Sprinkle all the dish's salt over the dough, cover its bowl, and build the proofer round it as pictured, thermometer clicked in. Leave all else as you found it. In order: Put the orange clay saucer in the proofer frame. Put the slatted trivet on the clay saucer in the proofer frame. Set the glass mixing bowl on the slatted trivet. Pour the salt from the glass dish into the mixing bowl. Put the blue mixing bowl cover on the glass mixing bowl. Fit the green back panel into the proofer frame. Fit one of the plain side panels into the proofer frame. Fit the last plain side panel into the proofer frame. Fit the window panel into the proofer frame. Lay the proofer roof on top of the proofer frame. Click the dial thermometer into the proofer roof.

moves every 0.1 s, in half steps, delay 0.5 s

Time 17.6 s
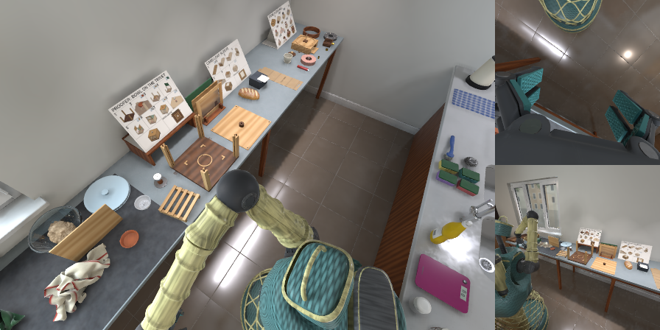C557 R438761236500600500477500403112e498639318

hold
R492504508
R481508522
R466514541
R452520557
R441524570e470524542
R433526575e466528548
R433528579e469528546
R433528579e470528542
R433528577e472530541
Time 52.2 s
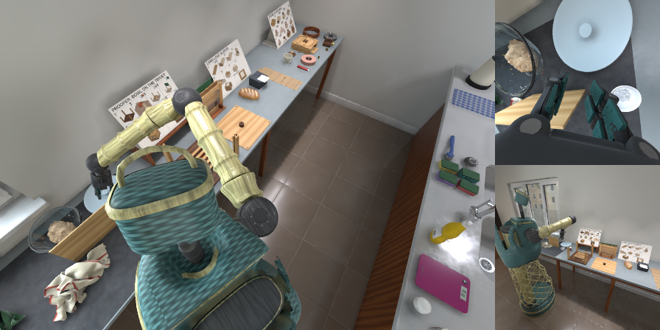C557 R323765373472595484584532544040e441660423

R452518475499488504500
R476508488499494504500
R493502496
hold
hold
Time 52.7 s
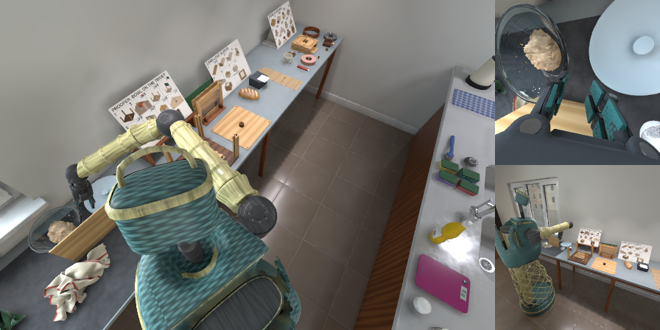C557 R300773361473593475571537560040e423679413

R493514496
R485532492
R482544488
R482544488e483538484
R485544486
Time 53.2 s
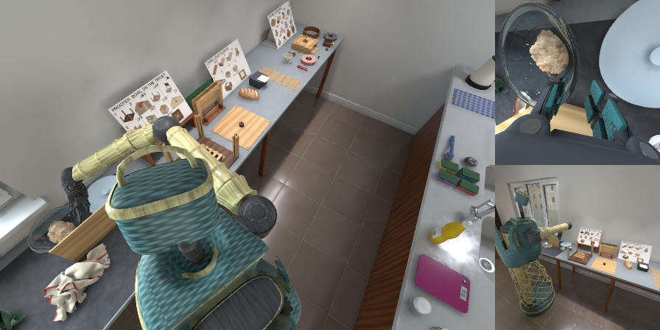C557 R297775359472592474568538562040e421681411

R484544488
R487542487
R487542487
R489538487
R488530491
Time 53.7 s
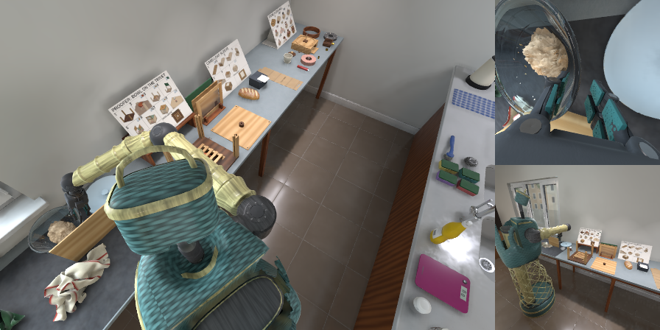C557 R292785356472592474568538562040e416690406

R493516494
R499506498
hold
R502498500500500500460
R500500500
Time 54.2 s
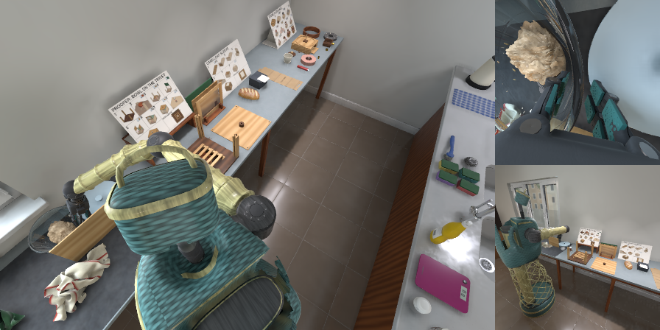C557 R289796353472592474568538562040e412697401

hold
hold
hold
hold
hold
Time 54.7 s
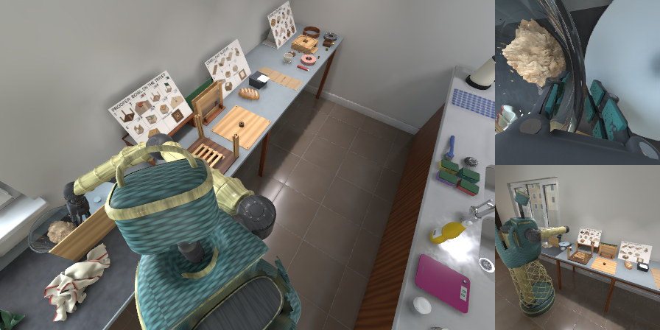C557 R288796353472592474568538562026e412697400

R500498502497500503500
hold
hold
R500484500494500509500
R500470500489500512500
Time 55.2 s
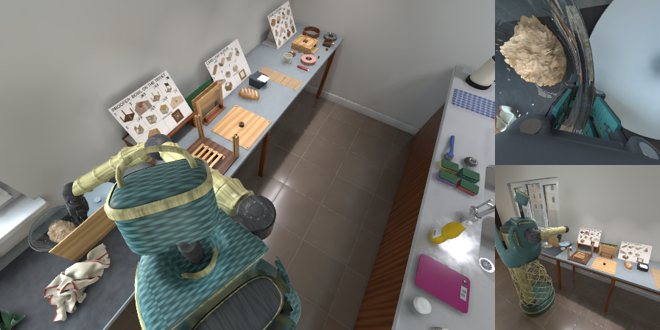C557 R288796353473593475569536563008e411697399

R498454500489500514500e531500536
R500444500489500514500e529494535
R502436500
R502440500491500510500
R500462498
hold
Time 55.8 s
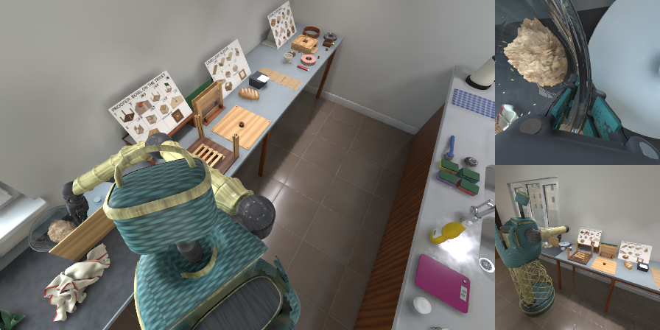C557 R288793353471592473568539562010e412696402

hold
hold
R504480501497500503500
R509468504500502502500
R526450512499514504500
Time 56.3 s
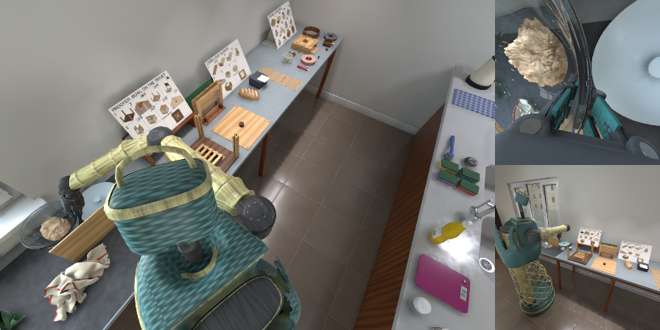C557 R288784353470591472567541562009e414690404

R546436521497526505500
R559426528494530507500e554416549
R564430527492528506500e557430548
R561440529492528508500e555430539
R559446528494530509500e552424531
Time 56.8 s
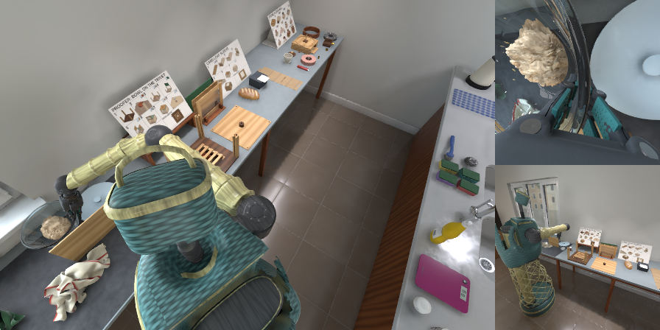C557 R290780354471593476571537560010e414683404

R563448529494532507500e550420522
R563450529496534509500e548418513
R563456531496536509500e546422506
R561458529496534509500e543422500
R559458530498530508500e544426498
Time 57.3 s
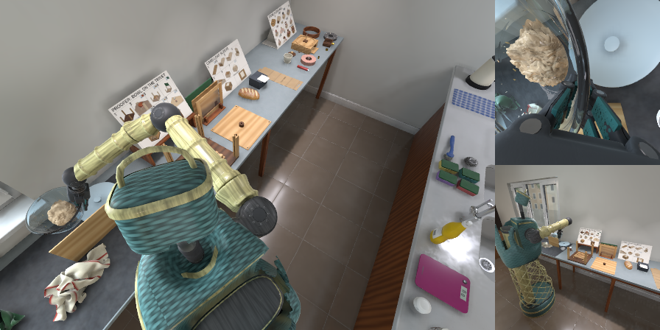C557 R306765362466593486586537536010e427660412

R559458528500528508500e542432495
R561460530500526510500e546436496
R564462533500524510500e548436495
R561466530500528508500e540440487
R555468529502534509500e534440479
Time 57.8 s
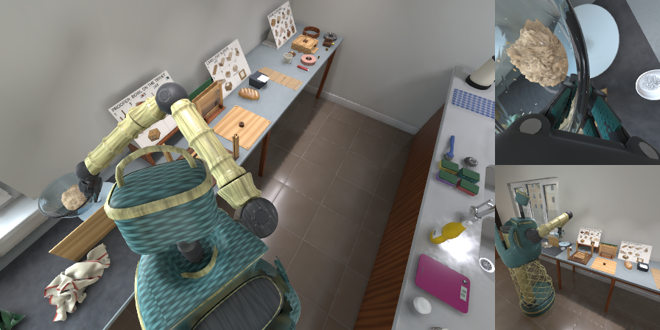C557 R323756370464593496593537506010e438639412

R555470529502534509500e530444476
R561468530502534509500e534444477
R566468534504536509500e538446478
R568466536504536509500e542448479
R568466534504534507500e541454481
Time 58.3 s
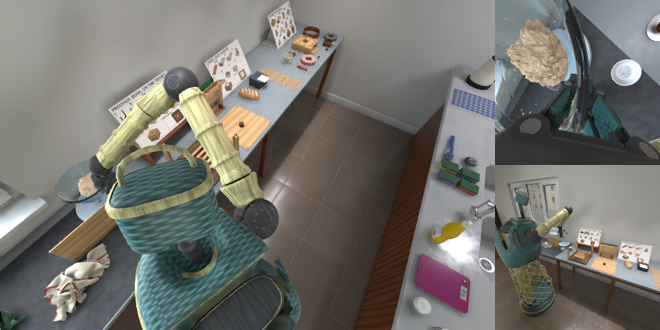C557 R339749377464593506591536479011e449623411

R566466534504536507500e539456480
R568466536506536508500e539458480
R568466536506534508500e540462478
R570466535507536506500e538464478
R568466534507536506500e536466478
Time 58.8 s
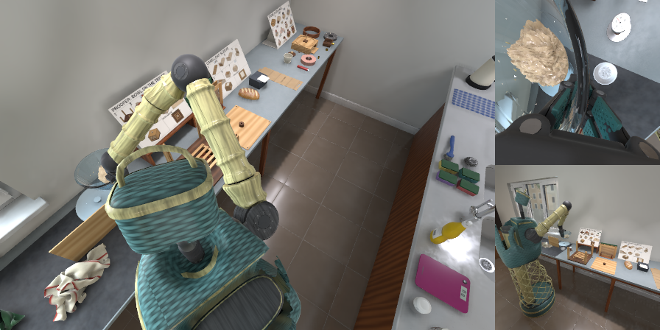C557 R356744386469594517579535450011e460611408

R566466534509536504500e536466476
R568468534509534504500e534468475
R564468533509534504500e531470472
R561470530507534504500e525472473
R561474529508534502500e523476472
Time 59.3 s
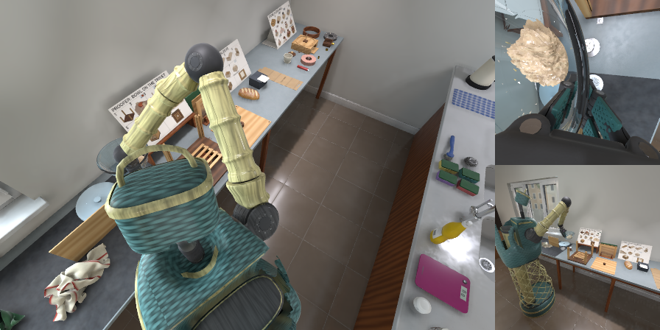C557 R374737394476594526557535425011e473602406

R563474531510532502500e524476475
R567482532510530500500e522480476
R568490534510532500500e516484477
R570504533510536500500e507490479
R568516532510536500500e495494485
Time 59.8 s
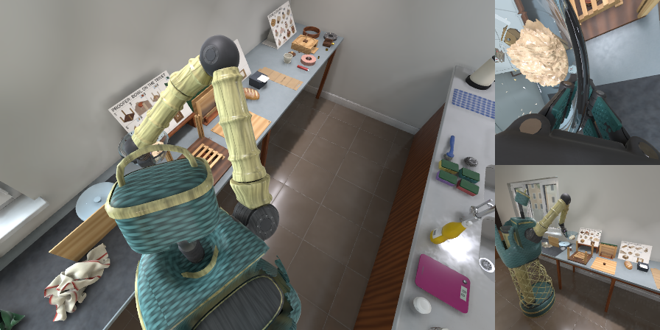C557 R391732403487594531529533410011e485596405

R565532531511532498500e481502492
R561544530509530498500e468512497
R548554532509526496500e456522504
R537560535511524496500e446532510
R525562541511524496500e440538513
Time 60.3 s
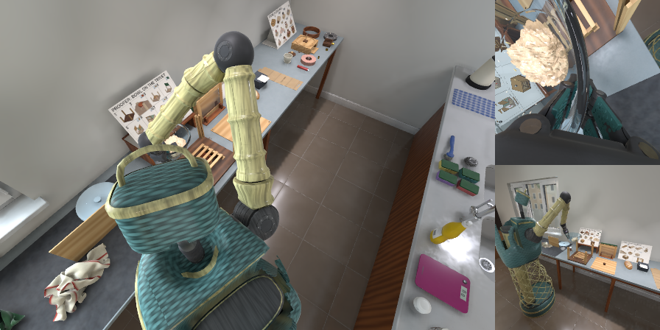C557 R409734411498594533499533406011e494594405

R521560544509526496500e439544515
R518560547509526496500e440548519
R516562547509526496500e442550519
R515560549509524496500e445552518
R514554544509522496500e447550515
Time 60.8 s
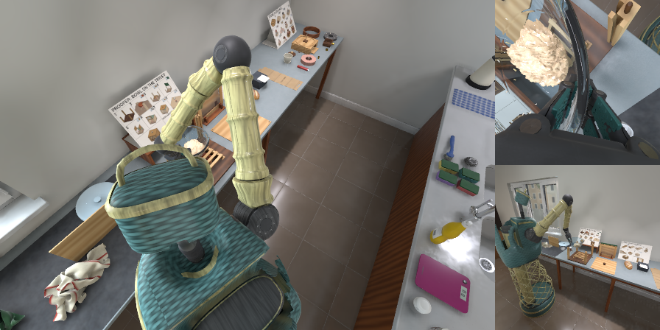C557 R421752421507594532475533409011e490602412

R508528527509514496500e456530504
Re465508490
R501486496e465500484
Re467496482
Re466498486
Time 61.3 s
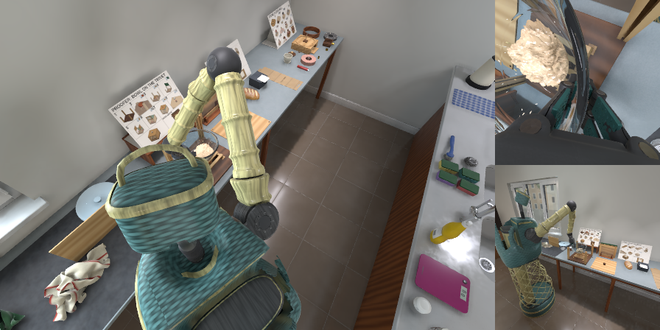C557 R425771434515595529454532417011e483616422

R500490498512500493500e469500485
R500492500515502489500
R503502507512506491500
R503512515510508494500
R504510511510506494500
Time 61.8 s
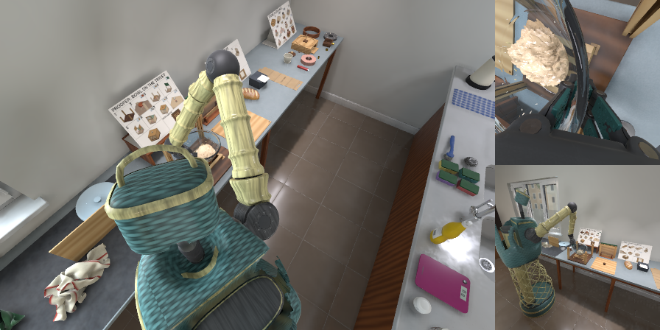C557 R425772435515594529453533418011e482617422

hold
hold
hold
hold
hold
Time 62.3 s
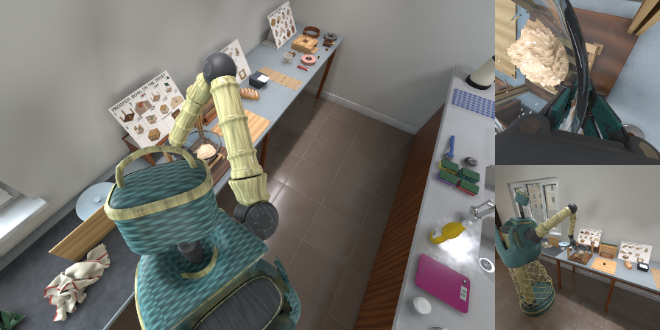C557 R426776438519593531450536422011e479620423

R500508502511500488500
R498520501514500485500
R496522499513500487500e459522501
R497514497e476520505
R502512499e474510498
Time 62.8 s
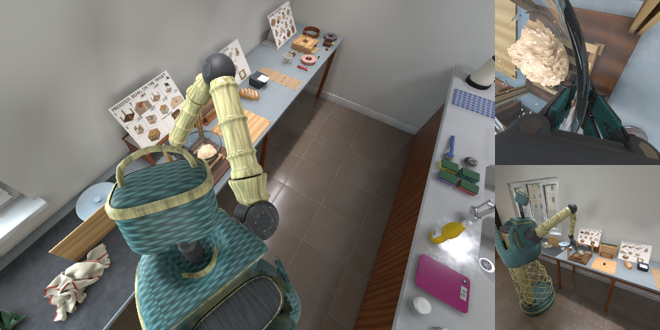C557 R426776438519593531450537422011e479620423

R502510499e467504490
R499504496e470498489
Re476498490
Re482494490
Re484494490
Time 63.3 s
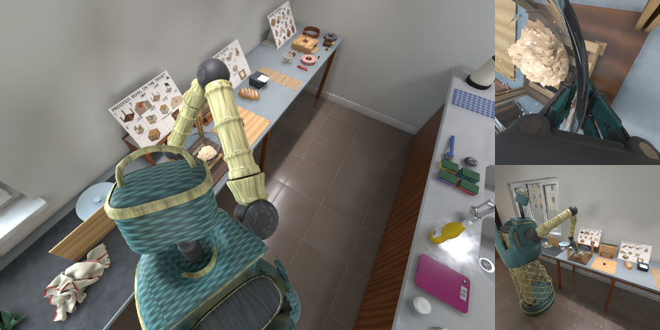C557 R426783439523591534451541423011e473627425

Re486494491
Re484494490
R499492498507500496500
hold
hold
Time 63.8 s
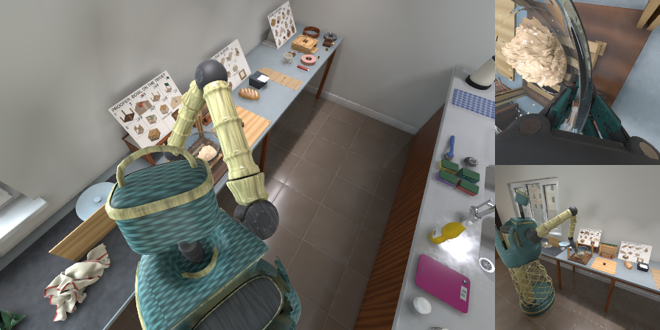C557 R426784438524591535452542423008e471627425

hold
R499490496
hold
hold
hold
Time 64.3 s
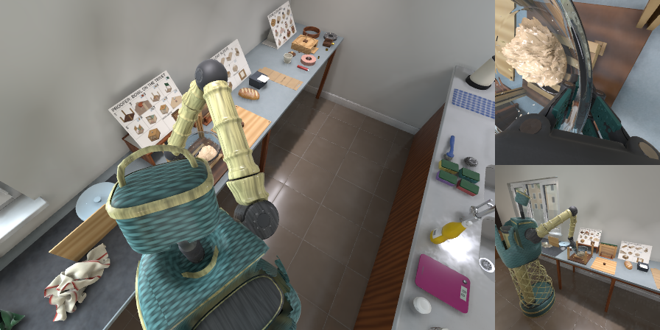C557 R426784438524591535451542423008e472627425

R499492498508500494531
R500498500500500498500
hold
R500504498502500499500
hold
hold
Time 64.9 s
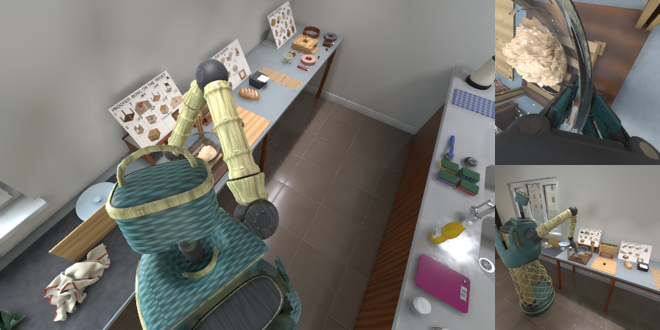C557 R426784438524591535452542423009e472627425

hold
hold
hold
hold
hold
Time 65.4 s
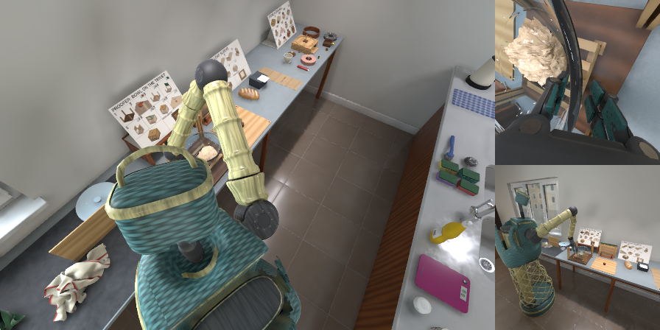C557 R426784438524591535452542423040e471627425

R496482493
R489462485
R485444476e514464483
R481434469
R477432468498500500500
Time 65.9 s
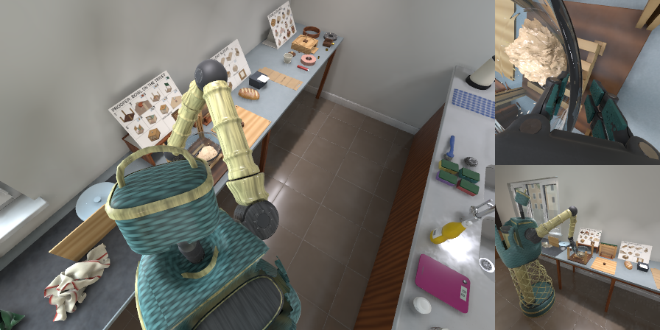C557 R426784438524591535452542423040e471627425

R473438467497502497510e506462475
R460456458489508493500e494490488
R448478451480514489519e478518505
R440496449475516486500e466538515
R438506451475516486509e457548517
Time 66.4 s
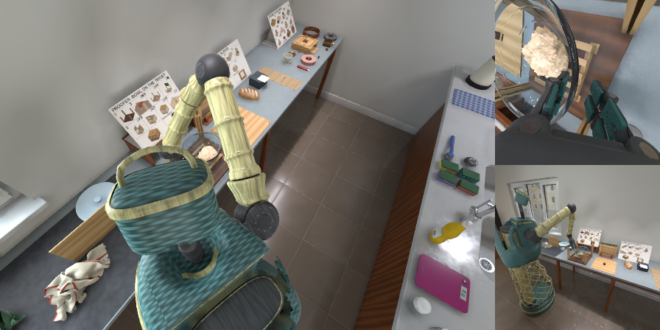C557 R422770432524591535452542423040e474617419

R438518449474516488500e453558518
R438526449474518488511e451566517
R436534446474518488500e446576518
R433540443472518489509e445584518
R431540443470518489500e447588516
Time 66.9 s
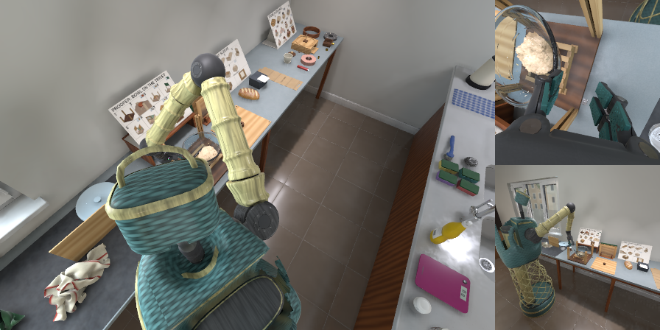C557 R408764419535592517447534423068e468621419

R432542441469518491506e450592513
R431542443469520491500e454598512
R432542441469520491505e455600508
R432544441469520493500e456598502
R431544443469520493506e459602499
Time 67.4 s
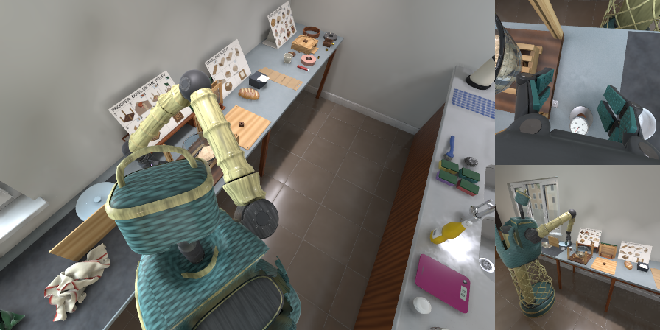C557 R390772404546588487438522425087e453641424

R433542443471518493500e459600492
R440538449473516494500e463594489
R454532459479514495500e474574490
R469522472486510497500e483550492
R485510486494506499500
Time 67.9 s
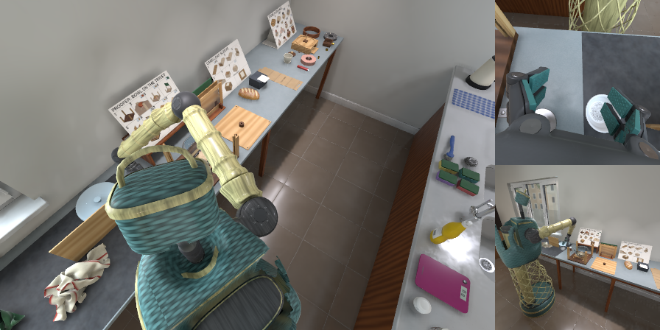C557 R372783389548575455426507433104e440667424

hold
hold
hold
hold
hold
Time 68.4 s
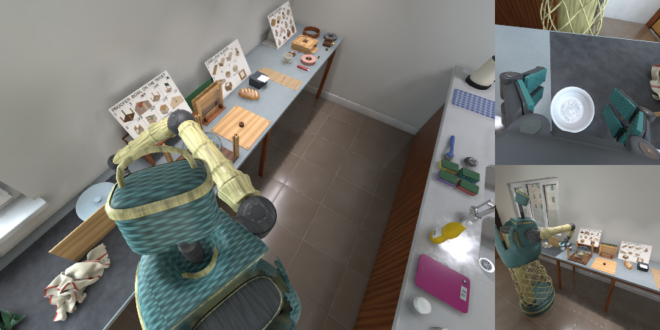C557 R361789379546564439420500440104e433684422

R498502500
hold
R500500500
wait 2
R498518500
R496534501
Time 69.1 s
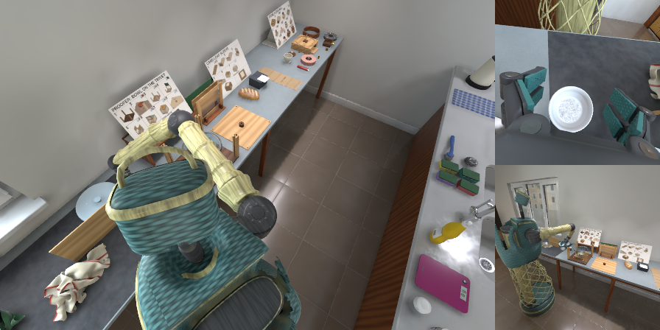C557 R361790379545565439419500441104e433684422

R498544501
R498542501500500500503
R500540498
R500532498e497528497
R500518500
